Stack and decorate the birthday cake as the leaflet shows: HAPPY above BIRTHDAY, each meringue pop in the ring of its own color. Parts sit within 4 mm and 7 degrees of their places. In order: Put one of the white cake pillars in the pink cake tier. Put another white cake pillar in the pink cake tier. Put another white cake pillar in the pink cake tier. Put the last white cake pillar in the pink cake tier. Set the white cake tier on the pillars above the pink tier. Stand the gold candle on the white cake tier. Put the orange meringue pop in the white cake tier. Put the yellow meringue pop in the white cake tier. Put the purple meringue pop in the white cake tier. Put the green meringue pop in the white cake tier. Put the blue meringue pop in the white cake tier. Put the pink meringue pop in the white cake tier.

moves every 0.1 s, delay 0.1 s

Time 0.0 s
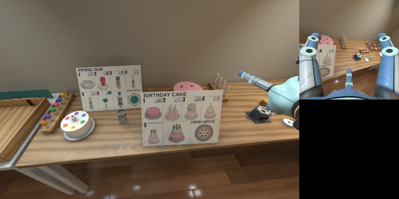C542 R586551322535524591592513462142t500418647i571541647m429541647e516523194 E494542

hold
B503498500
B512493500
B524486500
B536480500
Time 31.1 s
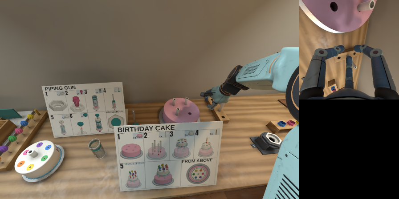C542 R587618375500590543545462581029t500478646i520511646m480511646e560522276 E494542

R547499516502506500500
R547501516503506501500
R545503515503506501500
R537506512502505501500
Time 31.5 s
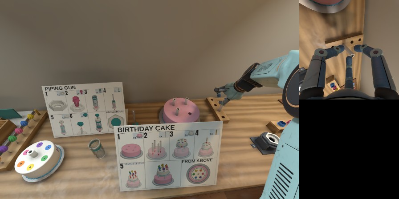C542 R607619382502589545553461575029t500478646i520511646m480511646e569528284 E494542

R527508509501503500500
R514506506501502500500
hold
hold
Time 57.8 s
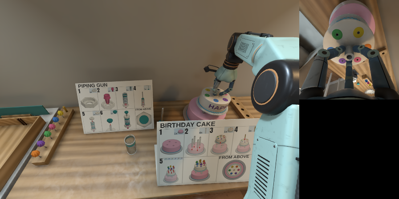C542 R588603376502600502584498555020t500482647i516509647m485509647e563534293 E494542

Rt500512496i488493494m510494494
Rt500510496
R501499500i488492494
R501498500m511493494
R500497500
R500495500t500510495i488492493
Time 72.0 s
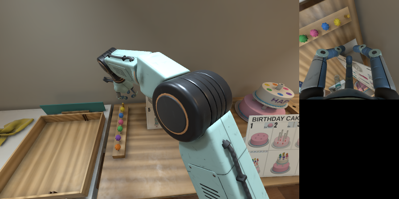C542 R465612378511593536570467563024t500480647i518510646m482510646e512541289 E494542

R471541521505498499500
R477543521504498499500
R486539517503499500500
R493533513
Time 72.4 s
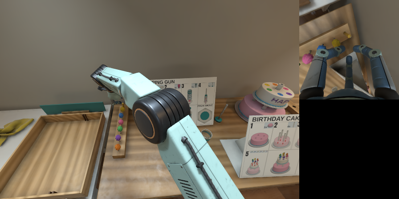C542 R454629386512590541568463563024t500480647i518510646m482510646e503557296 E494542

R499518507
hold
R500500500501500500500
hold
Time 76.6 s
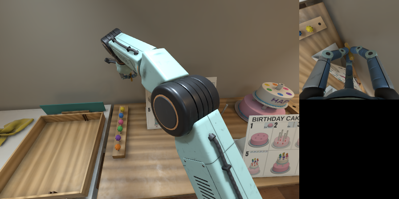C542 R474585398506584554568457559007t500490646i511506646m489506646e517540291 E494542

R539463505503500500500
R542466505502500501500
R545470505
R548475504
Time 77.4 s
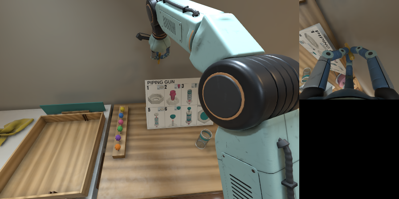C542 R515563401506584555568457559007t500490646i511506646m489507646e536529286 E494542

R555499499495501499500
R555502498495501499500
R554505497495501499500
R554507496495501499500
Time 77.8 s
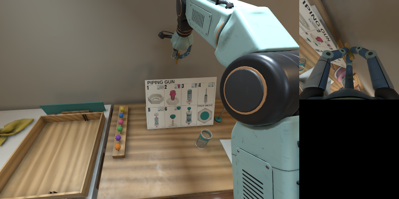C542 R539564400507587548569461561007t500490646i511506646m489507646e545528286 E494542

R554507496495500499500
R554508495495500499500
R554509494495501499500
R554509493495501499500
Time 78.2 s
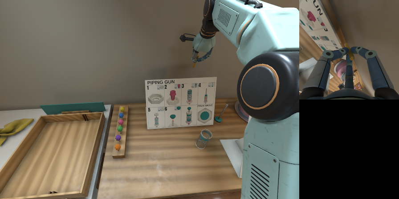C542 R563567398508590542569465564007t500490646i511506646m489507646e552528287 E494542

R554508492495500499500
R553508492496500500500
R554509491496501500500
R554508490496501500500
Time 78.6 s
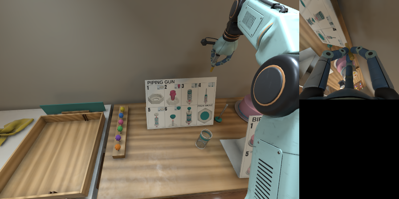C542 R586571394508593536569469566007t500490646i511506646m489507646e561531289 E494542

R553508489496500500500
R552508490497500500500t500506497i488497494m512495494
R553509490497500500500
R551510489
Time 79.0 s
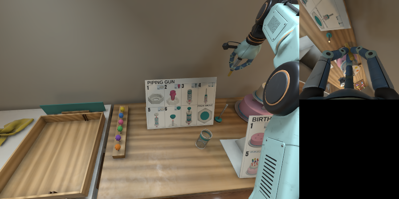C542 R609575389507595531569473567007t500491646i511507646m489507646e572536293 E494542

R542511490498500500500
R530510493
R516507497
R505502499
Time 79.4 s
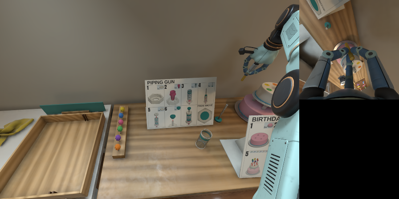C542 R623579386507595529569474568007t500491646i511507646m489507646e579540294 E494542

hold
hold
hold
B500497500
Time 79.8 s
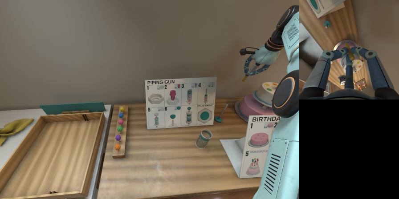C542 R623579386507595529569474568007t500491646i511507646m489507646e579540294 E494542

Rt500505498m513494493 B500493500
B500488500
B500483500
B499478499
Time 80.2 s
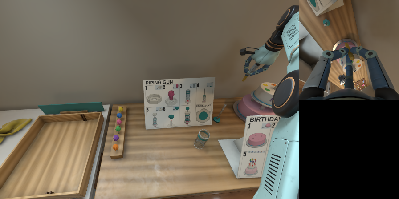C542 R623579386507595529569474568007t500490647i511507646m489507646e579540294 E494542

B499474499
B500471500
B500468500
B499466499
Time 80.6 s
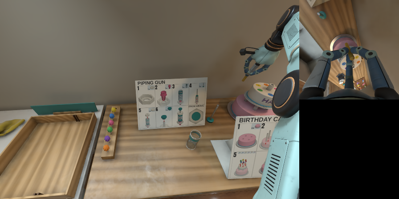C542 R623579386507595529569474568007t500490647i511507646m489507646e579540294 E494542

B499464499
B499463499
B500464499
B500464500
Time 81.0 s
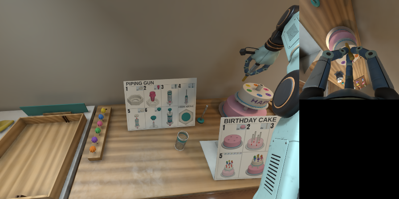C542 R623579386507595529569474568007t500490647i511507646m489507646e579540294 E494542

B500465500
B499467499
B499470499
B499473500
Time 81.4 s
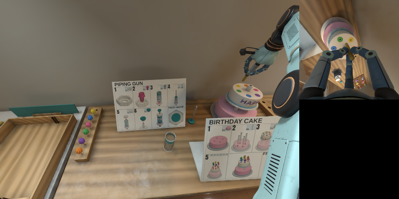C542 R623579386507595529569474568007t500490647i511507646m489507646e579540294 E494542

Rm514495492 B500477500
B500481500
B500486499
B500490499
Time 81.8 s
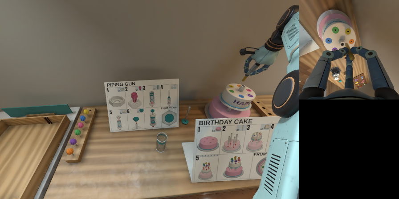C542 R623579386507595529569474568007t500490647i511507646m490507646e579540294 E494542

hold
hold
hold
hold
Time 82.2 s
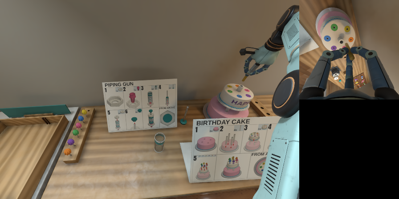C542 R623579386507595529569474568007t500490647i511507646m490507646e579540294 E494542

hold
hold
hold
R496504496499500498500
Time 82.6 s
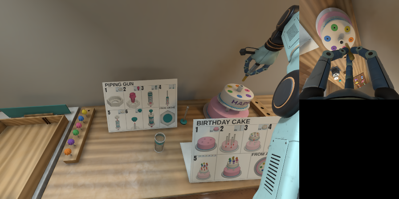C542 R623579386507595529569474568007t500490647i511507646m490507646e579540294 E494542

R494508494498500497500
R495506498496500498500i487496493m514494492
R499505503495500499500t500504497
R501504504496500500500t500504498
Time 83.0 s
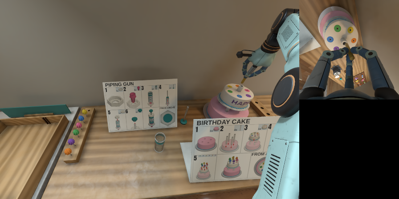C542 R622582385510596524568475569007t500490646i511507646m489507646e578540295 E494542

hold
hold
hold
hold
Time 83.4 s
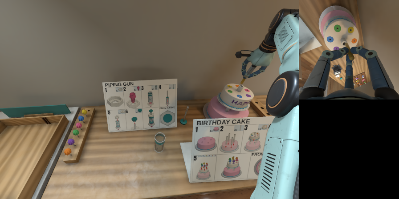C542 R621582386510597523568476569007t500490646i511507646m489507646e578542296 E494542

R502501499
R503502497499500501500
R503503497
R503504498
R502504499499500500500
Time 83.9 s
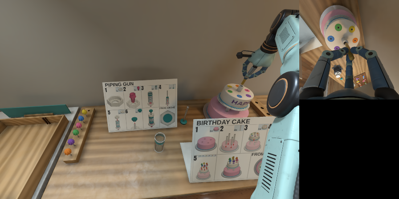C542 R622583385509597522568478570007t500490646i511507646m489507646e579542295 E494542

R501504499
R500505500
R500506500
R500505500
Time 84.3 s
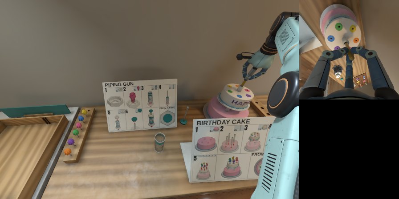C542 R623585384509597521568478570007t500490646i511507646m489507646e579542296 E494542

R500505500
R500505500
R499505500
R500505500
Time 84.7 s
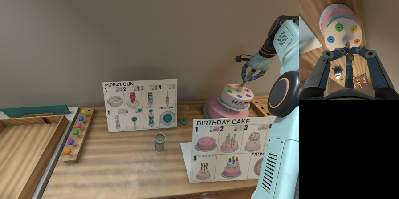C542 R623587384509597521568478570007t500490646i511507646m489507646e578541295 E494542

R500505500
R500505500
R500505500i488497494m515495492
hold
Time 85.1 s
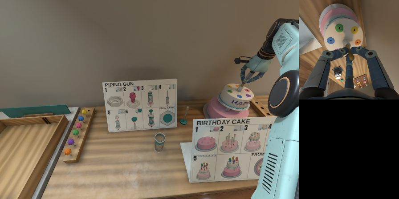C542 R623590384509597521568478570007t500490646i511507646m489507646e578541295 E494542

hold
hold
Rt500502499i494498497m508497496
Rt500499500i499500500m500499500
Rt500498500i502501500m498501500
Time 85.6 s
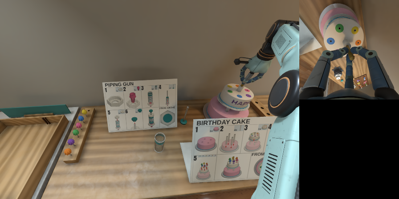C542 R623590384509597521568478570008t500490647i511507646m489507646e578541295 E494542

Rt500496500i503502500m497502500
Rt500492500i505503500m495504500
Ri505503500m495503500
Ri502501500m498501500
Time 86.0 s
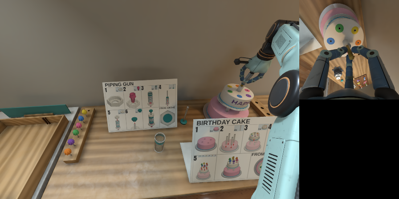C542 R623590384509597521568478570018t500484647i515509647m485509646e578541295 E494542

Rt500499500
R499493499m500499500
R497481498
R487474494500498500500t500499500i501501500m499500500
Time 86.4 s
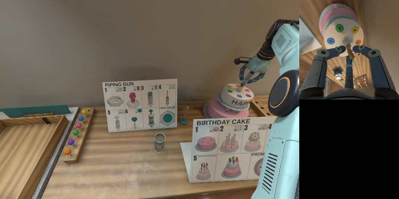C542 R623588384509597521568478570022t500481647i516509646m484510646e578541295 E494542

R472474486501495500500
R459479480501493500500t500498500i502501500m498501500
R452486477501492501500
R449493476501491501500
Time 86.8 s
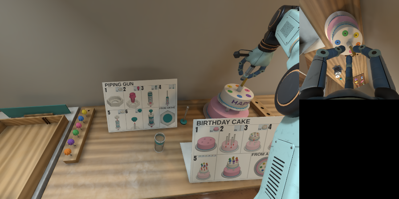C542 R609578378507597524562477575024t500480647i517510646m482510646e567527283 E494542

R450498476501492501500t500499500
R449500476501491501500t500499500i501501500m499501500
R450501478501491501500t500499500
R449503478501492501500t500499500i502501500m499501500
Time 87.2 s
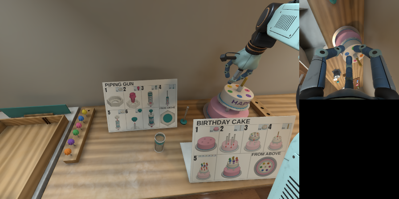C542 R587577367503596527552476582027t500478647i518511646m481511646e556517267 E494542

R449505478501492501500t500499500
R449505479501491501500t500499500m499500500
R449506480501491501500t500499500
R448507480502491502500t500499500m499501500
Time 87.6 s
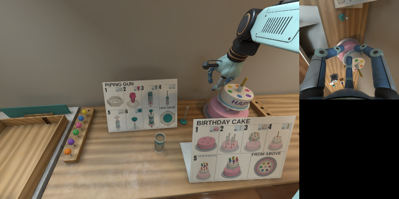C542 R565579358500596529542474587029t500477647i520512646m480511646e550512253 E494542

R449508481502491502500
R449508482502491502500t500499500i501501500m499501500
R448509483502491502500
R448510483502491502500t500499500m499500500
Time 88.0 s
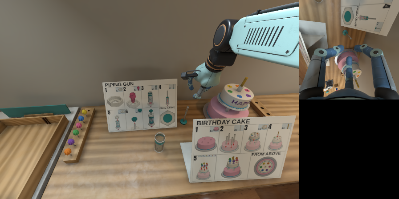C542 R542583349494595532530471591031t500476647i520512647m480512646e549510243 E494542

R448511483502491502500i501500500
R447511483503491502500t500499500i501500500m499500500
R447512484503491503500
R448512485503491503500
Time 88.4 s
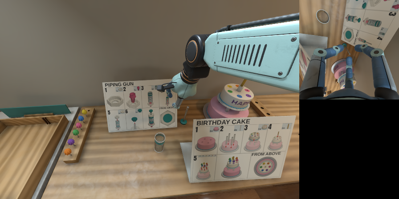C542 R519588342488593535518467593033t500475647i522512647m479512646e551510240 E494542

R448512485503491503500
R447513485503490503500t500499500i501501500m499501500
R447513485504490503500
R447514485504490503500
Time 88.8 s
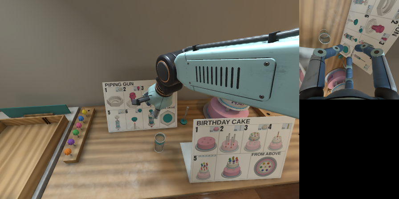C542 R496593335480591538506463593035t500474647i522513647m478513646e552510242 E494542

R448514485504490503500
R448514484504490503500
R448514484504490503500
R448514484504490503500
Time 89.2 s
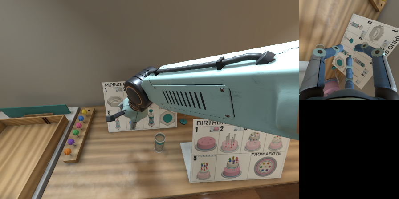C542 R474599328472587540495457590036t500474647i523513647m478513646e548511248 E494542

R448514484504490504500
R449514483504489504500
R448515482505489503500
R449515483505489503500t500499500i501500500m499500500
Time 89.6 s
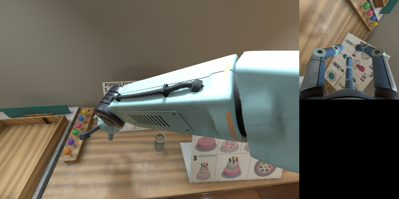C542 R452605320462583540483451586036t500474647i523513647m477513646e538513254 E494542

R448516483505489504500
R449517483505490504500
R450520483505490504500
R451522486505490504500
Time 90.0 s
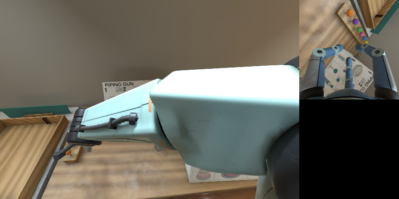C542 R429612312453579540472444578038t500473647i523513647m477513647e524518259 E494542

R452526488505491503500
R459528492505493503500
R470528498503495502500
R482522501502497502500
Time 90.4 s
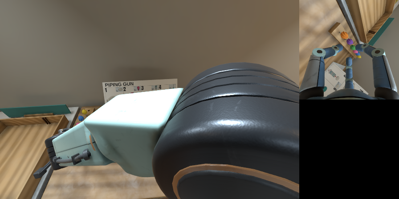C542 R410623307445574539465438570038t500473647i524513647m477513647e509525263 E494542

R493510503501499501500
hold
hold
hold
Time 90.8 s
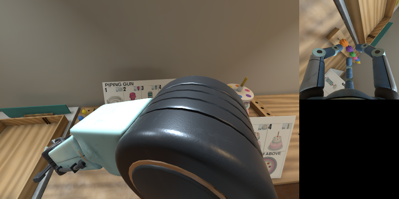C542 R407627308444573539465437569038t500473647i524513647m477513647e507527264 E494542

hold
R497511504
R495521507
R492526509
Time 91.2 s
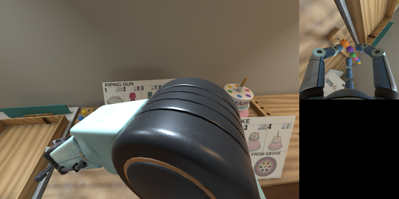C542 R406631309444573538465437569038t500473647i524513647m477513647e504530265 E494542

R491524509
R491519508
R492514507500500501500
R495508504
